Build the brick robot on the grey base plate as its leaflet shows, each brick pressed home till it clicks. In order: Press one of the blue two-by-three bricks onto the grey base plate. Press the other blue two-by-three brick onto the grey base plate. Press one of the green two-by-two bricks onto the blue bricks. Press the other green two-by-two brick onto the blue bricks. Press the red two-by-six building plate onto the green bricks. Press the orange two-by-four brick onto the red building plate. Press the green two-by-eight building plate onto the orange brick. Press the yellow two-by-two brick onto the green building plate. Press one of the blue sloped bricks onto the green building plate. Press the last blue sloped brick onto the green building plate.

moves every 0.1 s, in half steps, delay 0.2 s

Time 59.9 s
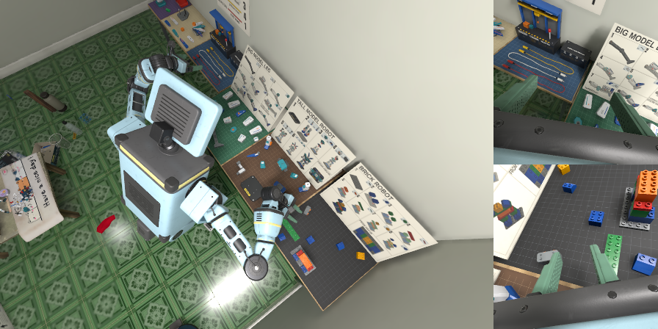C569 R550788287562565456442500418043e497748237 L418729486552557563577500436110e335751466

R480522465498534501500e513486509 Le497496499
R478522466500532500500e506486506
R483518473500522500500e500490500
R487514480500514500500e497494499
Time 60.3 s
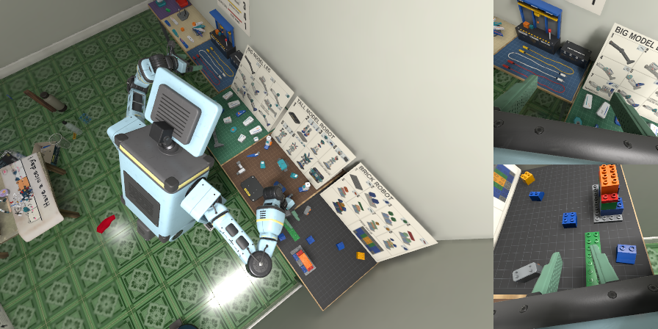C569 R545793280549565441423500436043e499744239 L418729486552557563577500436110e335751466

R491510487e496496498
hold
R500500500500500500500
hold
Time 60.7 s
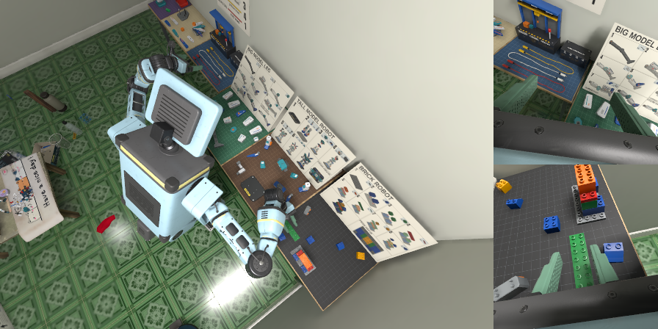C569 R543795276543564437417500444043e499743238 L418729486553557563577500436110e335751466

R502502499
R501516497
R501534494500502500500e509488506
R504542495 Le500502500
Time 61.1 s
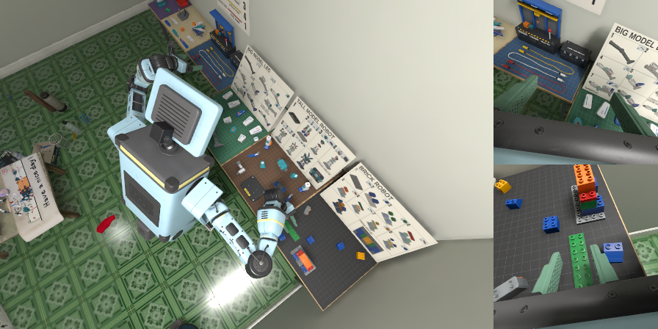C569 R543796276543564437417500444043e499743238 L418729486553557563577500436110e335751466

R502544496
R501530497
R502514499
R500506500
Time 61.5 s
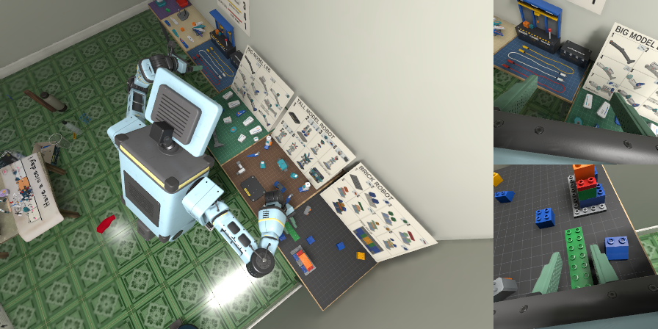C569 R543805275543564436417500444043e501743240 L418729486552557563577500436110e335751466

hold
hold
R500500500500500500460
R500500500500500500460
